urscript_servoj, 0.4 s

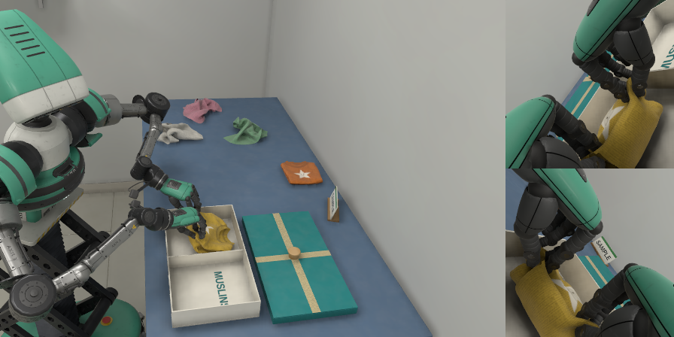R joints 53 35 -65 116 29 -45 22, 484 61 82, 34 23 -91, 53 76 39, 1, tips 16 38 125, 22 53 127, 4 54 125, -13 48 121, -28 49 109. L joints 75 64 -96 141 2 -77 82, 443 145 81, 39 10 -92, -92 15 -37, 2, tips 16 -37 124, 22 -54 127, 3 -54 126, -12 -43 119, -27 -49 109. Torso joints 231. Base. Camera 818 -976 990, -14 84 -52, 98 20 7
servoj([0.9253, 0.6192, -1.1417, 2.0278, 0.5010, -0.7922, 0.3873]) # right
rq_move(252) # right
set_thumb([0.016, 0.038, 0.125]) # right
set_index([0.022, 0.053, 0.127]) # right
set_middle([0.004, 0.054, 0.125]) # right
set_ring([-0.013, 0.048, 0.121]) # right
set_little([-0.028, 0.049, 0.109]) # right
servoj([1.3060, 1.1098, -1.6746, 2.4652, 0.0335, -1.3396, 1.4287]) # left
rq_move(250) # left
set_thumb([0.016, -0.037, 0.124]) # left
set_index([0.022, -0.054, 0.127]) # left
set_middle([0.003, -0.054, 0.126]) # left
set_ring([-0.012, -0.043, 0.119]) # left
set_little([-0.027, -0.049, 0.109]) # left
set_torso([0.231])
set_base([0.000, 0.000, 0.0000])

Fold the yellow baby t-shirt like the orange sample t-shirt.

servoj([0.9234, 0.6399, -1.1552, 2.0398, 0.5520, -0.8158, 0.3783]) # right
rq_move(255) # right
set_thumb([0.021, 0.080, 0.100]) # right
set_index([0.018, 0.025, 0.113]) # right
set_middle([0.005, 0.043, 0.119]) # right
set_ring([-0.013, 0.047, 0.121]) # right
servoj([1.3140, 1.0983, -1.7077, 2.4713, 0.0612, -1.3423, 1.4582]) # left
rq_move(255) # left
set_thumb([0.021, -0.078, 0.101]) # left
set_index([0.018, -0.026, 0.113]) # left
set_middle([0.005, -0.042, 0.119]) # left
set_ring([-0.012, -0.042, 0.119]) # left
set_little([-0.027, -0.050, 0.109]) # left
set_base([0.000, 0.000, -0.0003])
